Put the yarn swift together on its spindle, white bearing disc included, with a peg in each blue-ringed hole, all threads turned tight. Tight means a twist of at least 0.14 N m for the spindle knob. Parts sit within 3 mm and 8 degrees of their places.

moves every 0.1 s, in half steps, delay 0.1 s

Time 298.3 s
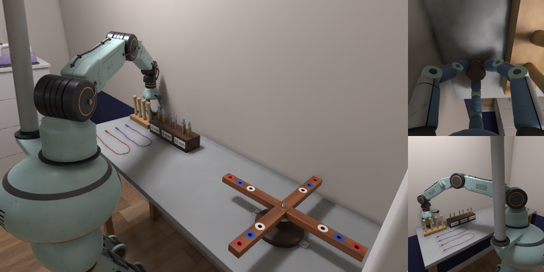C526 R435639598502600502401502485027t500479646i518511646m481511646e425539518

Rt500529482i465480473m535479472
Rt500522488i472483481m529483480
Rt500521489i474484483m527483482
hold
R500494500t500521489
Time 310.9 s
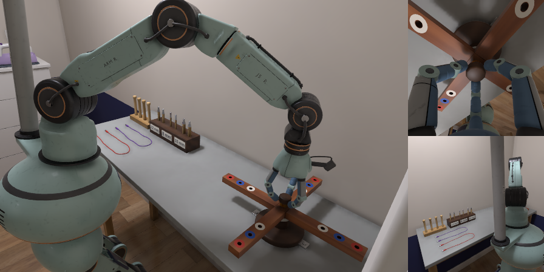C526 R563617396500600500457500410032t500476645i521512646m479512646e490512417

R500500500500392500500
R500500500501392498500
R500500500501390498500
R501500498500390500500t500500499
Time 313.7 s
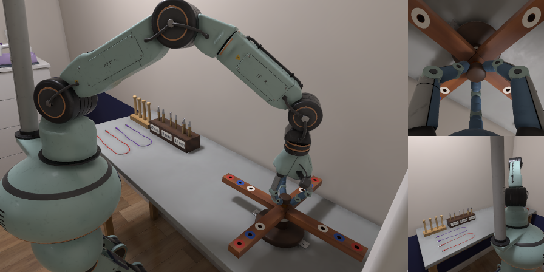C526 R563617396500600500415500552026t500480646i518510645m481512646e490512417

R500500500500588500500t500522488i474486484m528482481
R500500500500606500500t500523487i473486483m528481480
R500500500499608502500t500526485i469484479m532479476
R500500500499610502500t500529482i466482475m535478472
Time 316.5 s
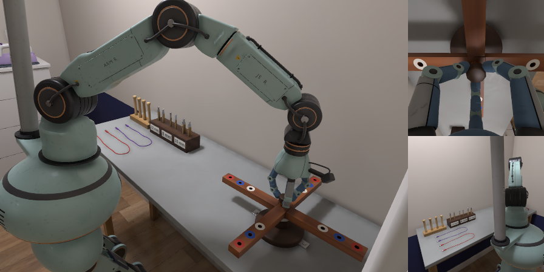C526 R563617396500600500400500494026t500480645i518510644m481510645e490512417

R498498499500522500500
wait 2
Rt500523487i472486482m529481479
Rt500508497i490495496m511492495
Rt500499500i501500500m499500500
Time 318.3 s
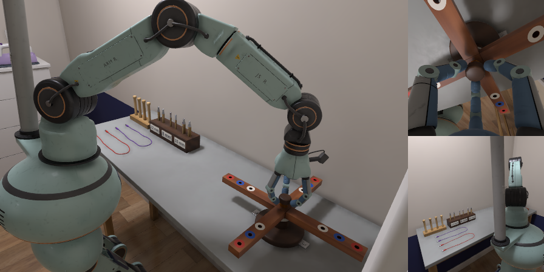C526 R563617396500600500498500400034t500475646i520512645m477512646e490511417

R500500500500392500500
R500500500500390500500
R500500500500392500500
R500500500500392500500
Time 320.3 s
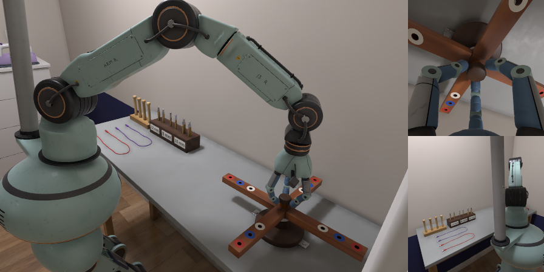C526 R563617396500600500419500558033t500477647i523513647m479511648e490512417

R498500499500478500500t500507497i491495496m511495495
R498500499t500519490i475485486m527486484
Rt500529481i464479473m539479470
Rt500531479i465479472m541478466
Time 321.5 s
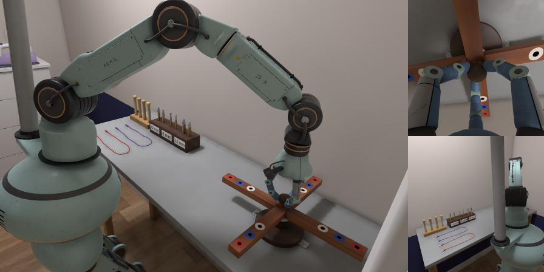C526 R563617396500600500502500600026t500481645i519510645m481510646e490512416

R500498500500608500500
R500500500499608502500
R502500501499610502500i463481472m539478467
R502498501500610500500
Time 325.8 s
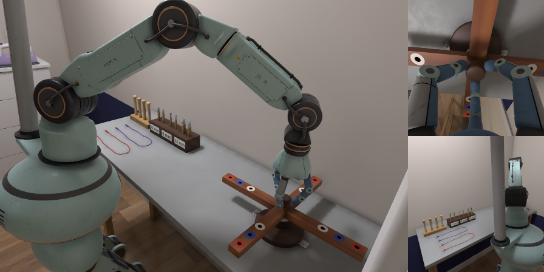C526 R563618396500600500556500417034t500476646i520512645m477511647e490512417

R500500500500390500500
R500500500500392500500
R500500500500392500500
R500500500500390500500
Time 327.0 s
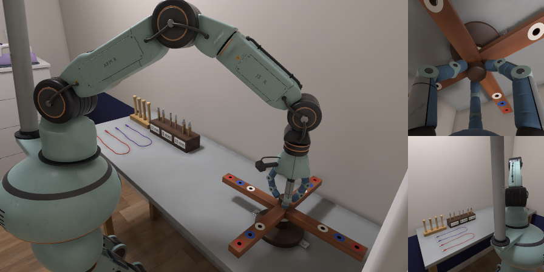C526 R563617396500600500506500600034t500475645i521512645m477511647e490512417

R500500500500392500500
R500500500500390500500t500501502i499499502m505499500
R500500500500392500500
R500500500500398500500t500502501i498499501m505499500
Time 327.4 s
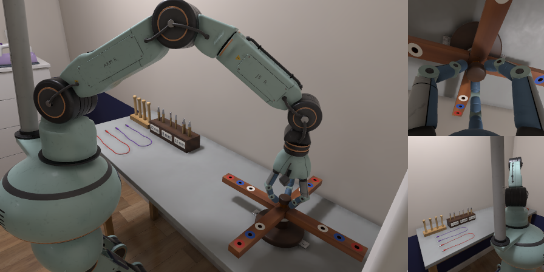C526 R563617396500600500439500579033t500476646i521512646m478511647e490512417

R500500500500436500500t500505500i496498500m500501499
Rt500505500i499500500m500501499
Rt500512495i484491492m518491491
Rt500521488i473484482m531483481
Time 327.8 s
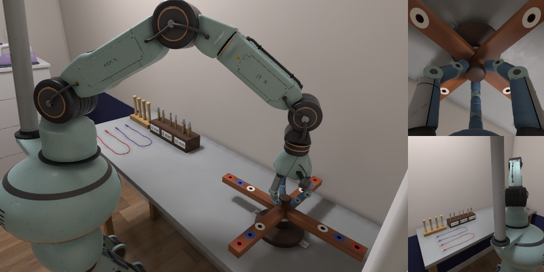C526 R563617396500600500413500550028t500479647i518511646m480511646e490512417

Rt500524486i471482479m532481479
R500500500501508498500t500523487m531482480
R500500500500546500500i472484481
R500500500500586500500i471485481m530482480
R500500500500606500500t500524486i469484478m531481478
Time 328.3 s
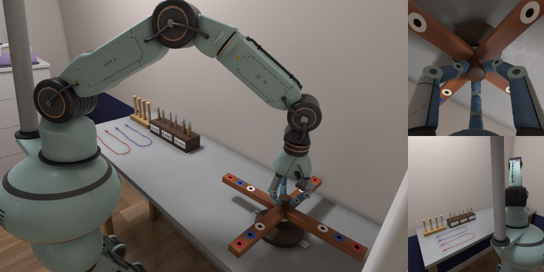C526 R563618397500600500428500569026t500479646i518510646m481511646e490512417

R500500500500608500500t500527484i466482474m534479474
R500500500499608502500t500530481i463480470m537477470
R500498500499610502500t500531480i462479468m538476468
R501498498500610500500
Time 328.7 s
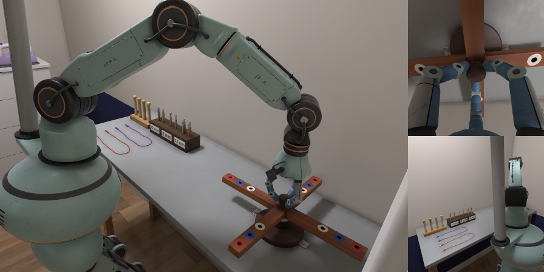C526 R563618397500600500491500600026t500480646i518510646m481511646e490512417

R501500498500608500500
R501500498500608500500
R503498499500608500500
R503498499499610502500i461480468
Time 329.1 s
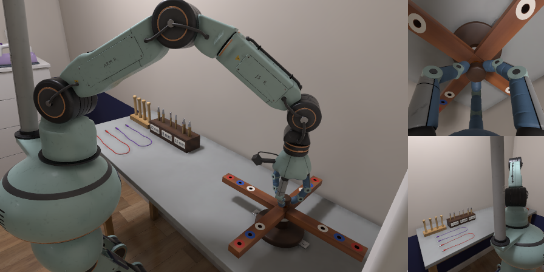C526 R563618397501600500574499567026t500480646i518510646m482511646e490512417

R501500498499612502500
R501500498500610500500
R501498498500608500500
R501498498500610500500
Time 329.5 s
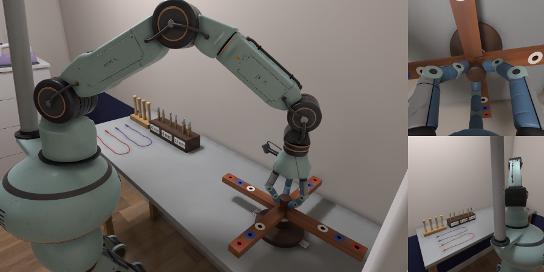C526 R563618397500600500599500490026t500480646i518510646m482511646e490512417

R501500498500608500500
R501500498500610500500
R501498496500610500500
R501498496502610501500
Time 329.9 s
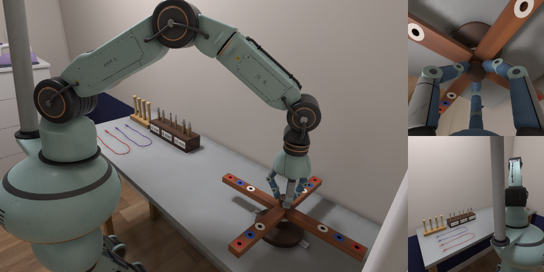C526 R563618397501600500560499420026t500480646i518510646m482511646e490512417

R499500497502608501500i461482468m537476468
R499500497500610500500
R499498497499610502500
R499498497499610502500
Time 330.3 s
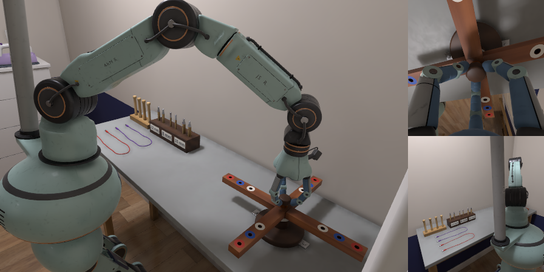C526 R563618397500600500482500402026t500479646i518510646m481510646e490512417

R499500497500610500500
R498498499500610500500
R498498499500608500500
R498500499500610500500
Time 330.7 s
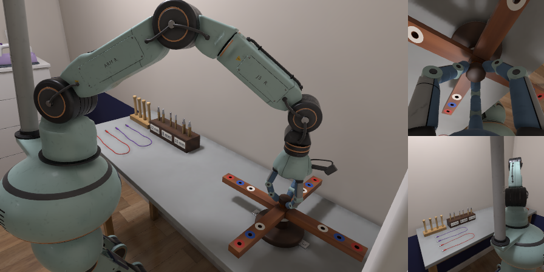C526 R563618396500600500415500447026t500480646i517510645m481510646e490512417

R498498499500602500500
R500498500500564500500
R500498500500524500500
Rt500529482i464482472m536477472
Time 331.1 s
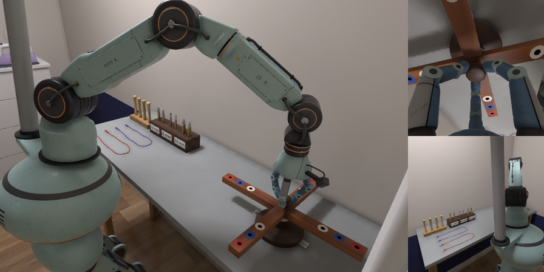C526 R563618396500600500400500503026t500480646i517510645m481510646e490512417

Rt500524487i469486480m530480480
Rt500522488i470487481m528481481
Rm529481480
Ri471486481
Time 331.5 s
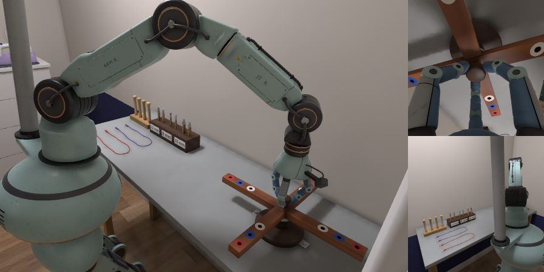C526 R563618396500600500400500504026t500479646i517511646m480510646e490512416

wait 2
Rt500512495i484493492m516490492
Rt500501500i499500500m501500500
Rt500498500i502501500m498501500
Rt500496500i503502500m497502500
R500500500500498500500t500496499i503502499m497501499
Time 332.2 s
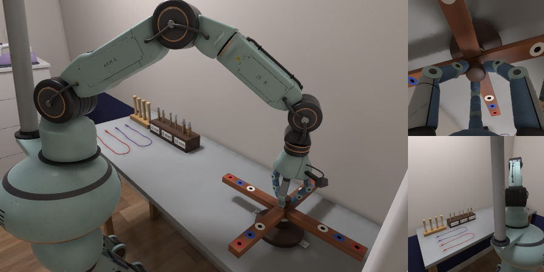C526 R563618396500600500400500504031t500477646i519512646m478511647e490512417

R500500500500492500500m498501500
R500500500500458500500t500499500i502501500m498501500
R500500500500420500500t500499501i502501501
R500500500500402500500t500499501i502500501m500501500
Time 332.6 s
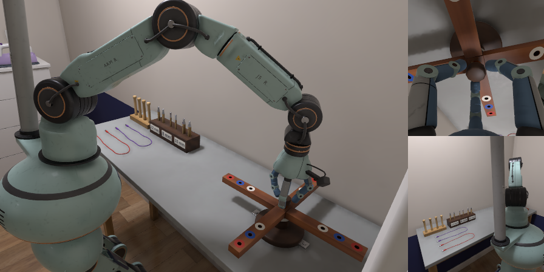C526 R563618396500600500402500481037t500474646i522514646m476512646e490512417

R500500500501398498500m500501500
R500500500501400498500t500499500
R500500500500400500500m500501500
R500500500500400500500i501501500
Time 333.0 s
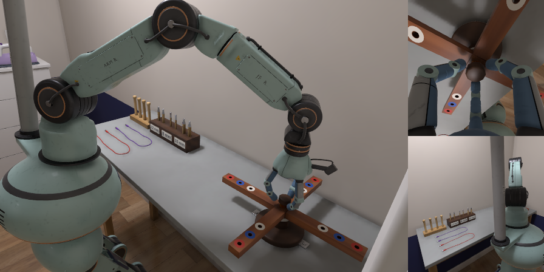C526 R563618396500600500442500419039t500473647i523513646m476513646e490512417

R500500500500398500500
R500500500501398498500
R500500500501398498500
R500500500500400500500
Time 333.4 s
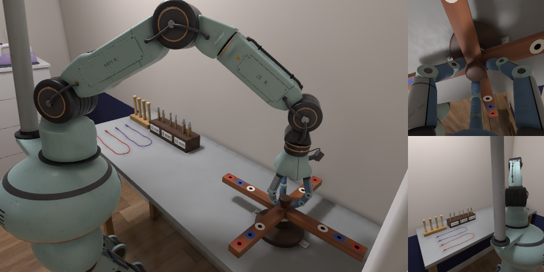C526 R563618397500600500505500400040t500472647i524514646m476514647e490512417

R500500500500398500500t500505500i496497500m504498500
R500500500500400500500
R500500500500406500500t500505500m504498500
R500500500500442500500t500501500i496498500m504497500
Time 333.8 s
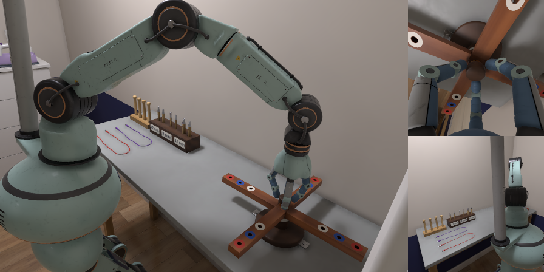C526 R563618396500600500573500432034t500476647i522512647m478513647e490512417

R500500500500478500500t500499500i496498500m504497500
Rt500499500i499500500m502499500
Rt500514494i485491492m515492492
Rt500527486i470483479m530483479
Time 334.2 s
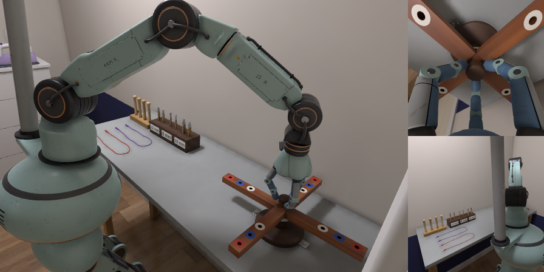C526 R563618396500600500589500454031t500475647i520512647m480511647e490512417

R500500500500508500500t500534479i461477466m539478466
R500498500500544500500t500532480i462477468m537478468
R500498500500584500500
R500498500500600500500t500531481
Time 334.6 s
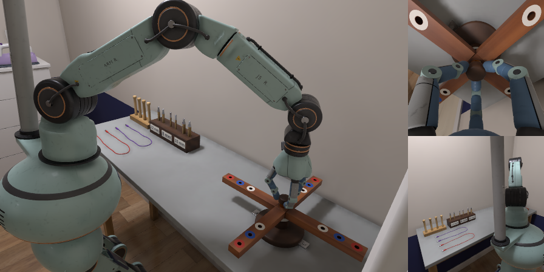C526 R563618396500600500576500435026t500479645i518511646m483511646e490512417

R500498500500604500500
R500498500500606500500
R501498498500604500500
R501498498500604500500
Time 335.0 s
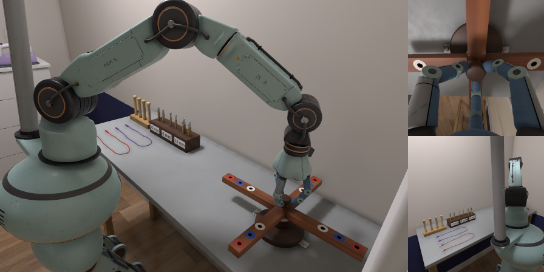C526 R563618397500600500516500401026t500479645i518511646m483510646e490512417

R500498500500602500500
R501498498499594502500
R501498498499584502500
R501498498498574499500
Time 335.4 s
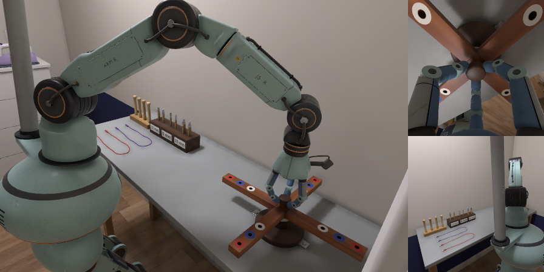C526 R563618397500600500438500421026t500479645i518511646m483510646e490512417

R501498498498566499500
R503498499500554500500i462480469m536477469
R503498497500542500500
R501498496500526500500
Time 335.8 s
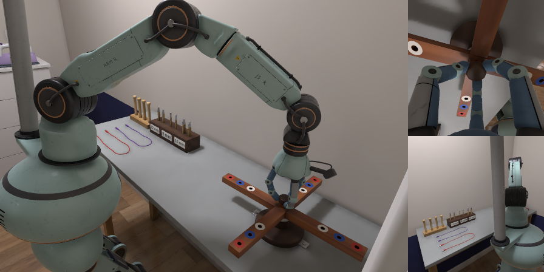C526 R563618397500600500410500456026t500479645i520509646m485513645e490512417

Ri459482469m533474470
hold
Ri458484468m531473470
Rt500524487i466487478m526481479
Rt500509497i487495495m509492495
Rt500499500i501500500m499500500
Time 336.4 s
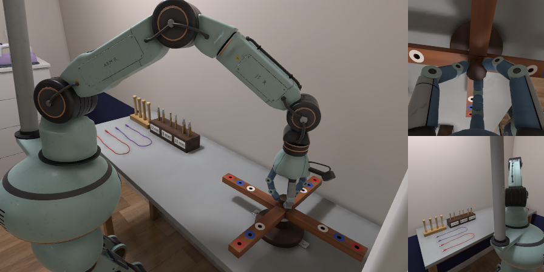C526 R563618397500600500407500463026t500479645i521508646m486514645e490512417

Rt500497500i502501500m498501500
Rt500495499i505502500m497502499
Rt500491500i507505500m492502499
Rt500493501i505506501m490501500
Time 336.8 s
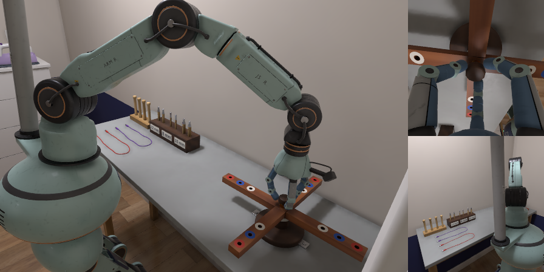C526 R563618396500600500407500464037t500473645i525510646m480516646e490512417

Rt500496501i502505500m492500501
Rm497499501
Ri500501500
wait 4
R500502500
hold
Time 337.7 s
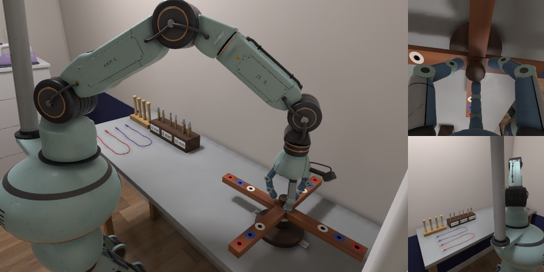C526 R563618396500600500407500463046t500469646i527515647m473516647e490512417

hold
hold
R500480500
R500458500
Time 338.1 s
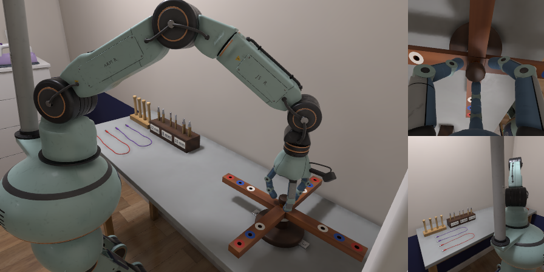C526 R563616396500600500407500463046t500469646i527515647m473516647e489511417

R500440500
R500434500
R500442500
R500458500
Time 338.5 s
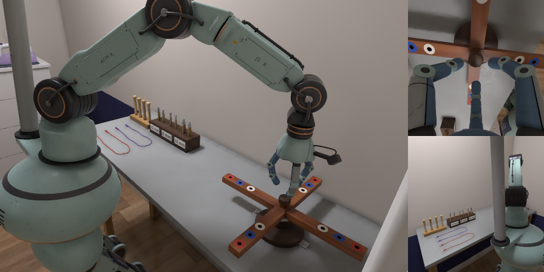C526 R563604396501600500407501463046t500469646i527515647m473516647e487507417

R500478500
hold
hold
hold
B500498500
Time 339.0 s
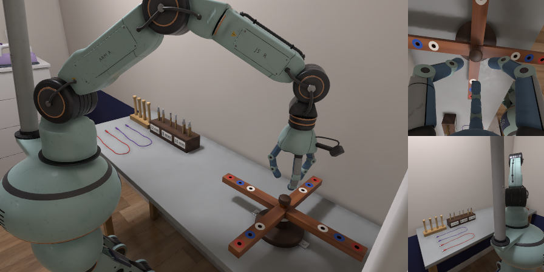C526 R563600396500600500407500463046t500469646i527515647m473516647e485505418

B500491500
R501500498 B500483500
B499476500
B499472500
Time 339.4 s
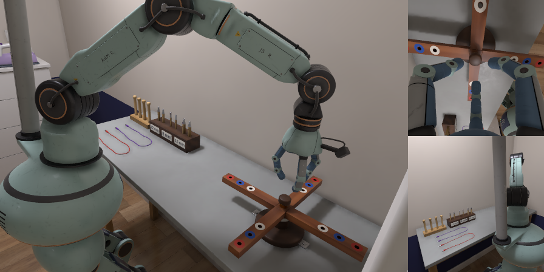C526 R567600392500600500407500463046t500469646i527515647m473516647e489505413

B499472501
B500476501
B500483500
B500491500
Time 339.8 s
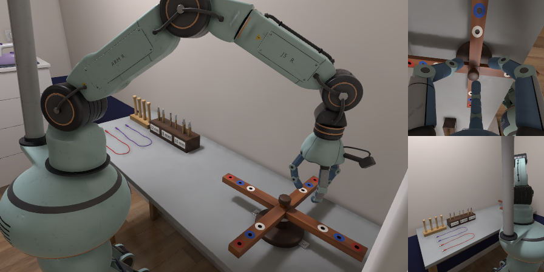C526 R575601384500600500407500463046t500469646i527515647m473516647e497505406

hold
hold
hold
hold
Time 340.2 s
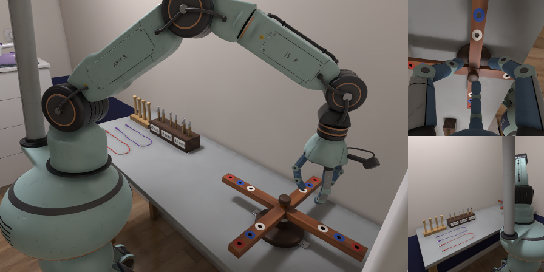C526 R575600384500600500407500463046t500469646i527515647m473516647e497505405

hold
hold
hold
R484500519500492500500i499500500m501499500
R468500543500484500500t500507498i491495497m509494497
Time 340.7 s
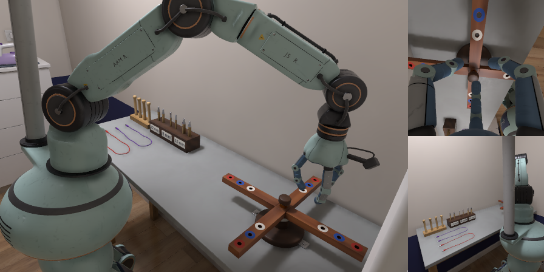C526 R575600385500600500407500463046t500469646i527515647m473516647e496503406

R452498563500474500500t500503500i497499500m502499500
R443496574500468500500t500508498i490494496m510494496
R439496577500466500500t500498501i502501501m499501501
R439498579500464500500t500498501m497502501
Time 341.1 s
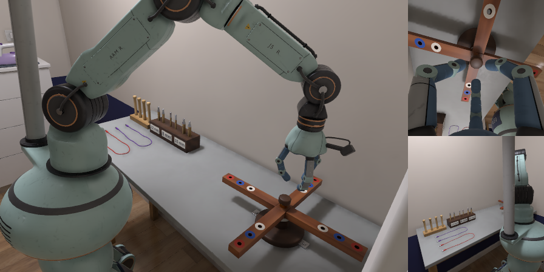C526 R564600399501600500417501444031t500475645i520511644m480511645e488493415

R439498579501462503500
R439498579501464503500
R439498579500464500500
R439498577500464500500
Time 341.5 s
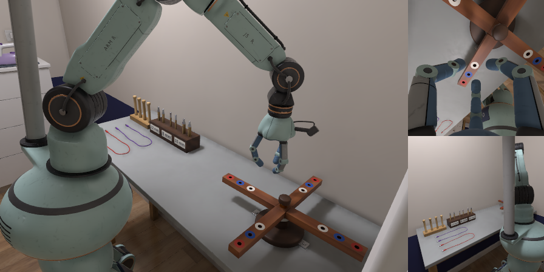C526 R551600416501600500436500423040t500472646i524513646m476514646e478485423

R439498579501464503500
R439498579501464503500
R439498579502464501500
R439498577502464501500
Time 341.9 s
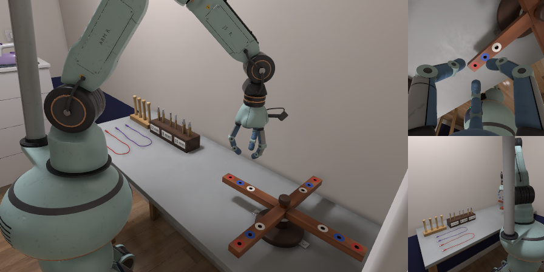C526 R539599431501600500456500410040t500472646i524513646m476514646e471481428

R439498579500462500500
R439498579499464502500
R441496578501464503500
R441498578502464501500
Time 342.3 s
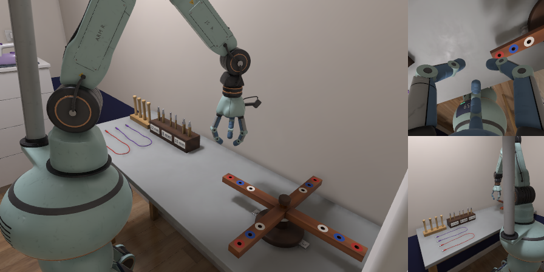C526 R525599449501600499483499402040t500472646i524513646m476514646e462478433

R439498577502464501500
R437498578501464503500
R440498580502464501500
R441498578502464501500
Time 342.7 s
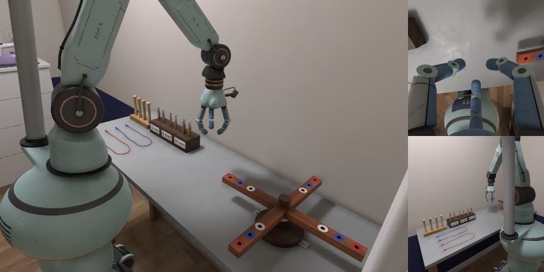C526 R512598466501600499511499401040t500472646i524513646m476514646e455476437

R439498579502464501500
R439498579502464501500
R440498580499464502500
R440496580499464502500
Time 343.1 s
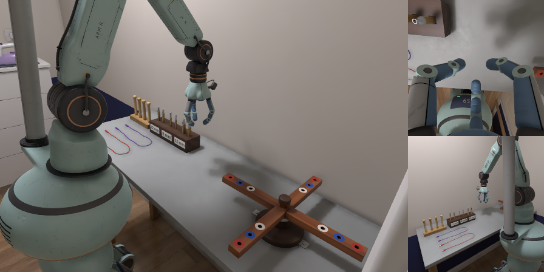C526 R497598486501600500541499409040t500472646i524513646m476514646e450476443

R441498578502464501500
R441498578502464501500
R439498577501464503500
R440498580501464503500
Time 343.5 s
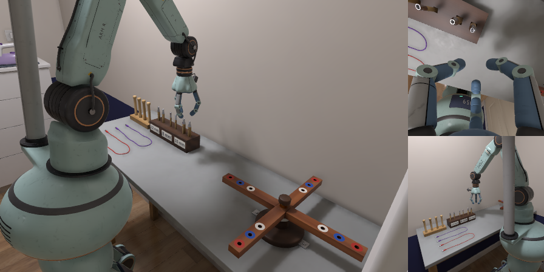C526 R485597501501600499562499421040t500472646i524513646m476514646e448477448

R440498580502464501500
R441498578502464501500
R439498577502466501500
R439498577502464501500
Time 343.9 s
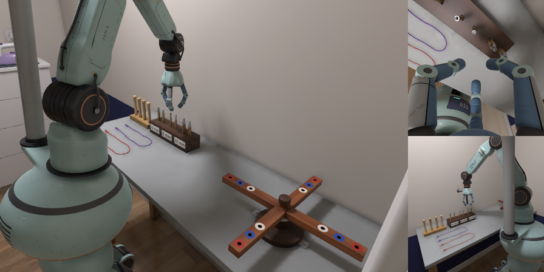C526 R472597519501600499581499441040t500472646i524513646m476514646e445480456

R439498579499464502500
R440498580499464502500
R440498580502464501500
R439500577502464501500
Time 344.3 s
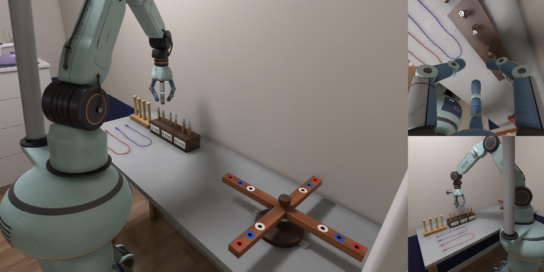C526 R457596538501600499595499469040t500472646i524513646m476514646e441486469

R439502577502464501500
R439504579502464501500
R440510580502464501500
R445516573501466503500
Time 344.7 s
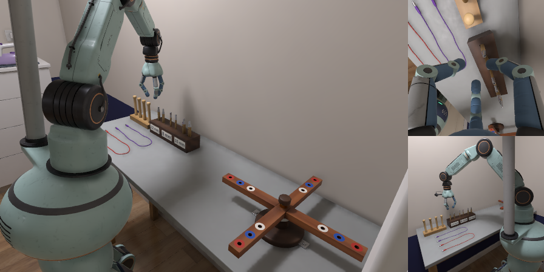C526 R443597555501600500600499496040t500472646i524513646m476514646e436495480

R460526553499476502500
R477532530500488500500
R489520513
R497506503
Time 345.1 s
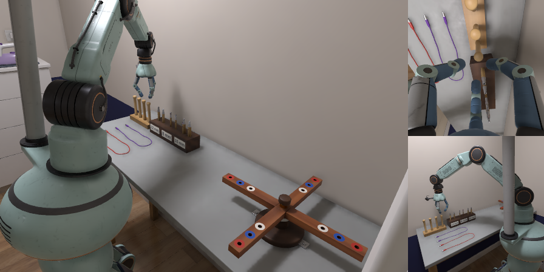C526 R436602566500600499599500511040t500472646i524513646m476514646e433502488

R500500500502500501500
hold
R502502501t500504500i497499500m503498500
R505518504t500508498i491495497m509495497
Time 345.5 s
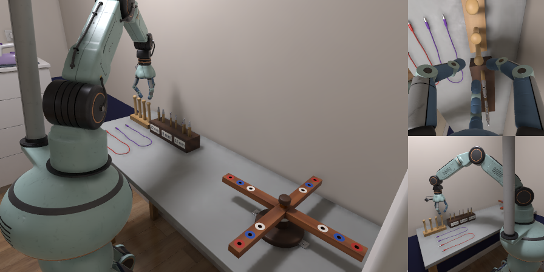C526 R436603566500600500599500512040t500472646i524513646m476514646e433502487

R509538506t500503500i498499500m503498500
R507548505t500509497i489494496m511494496
R503550503t500502501i500500502m500500502
R501540503t500509501i493496502m507496502
